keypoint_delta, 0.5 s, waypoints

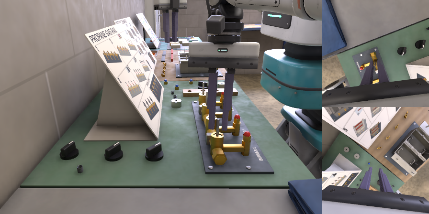R 38 131 1087, 0 100 0, 87 0 48, 25. L 113 233 478, -4 99 -12, -97 -1 26, 15. Base. Camera 316, -1 37 93, 100 3 0

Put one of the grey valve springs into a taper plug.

R547571484499499486450499527 L434455487492500509511500503 B500500500
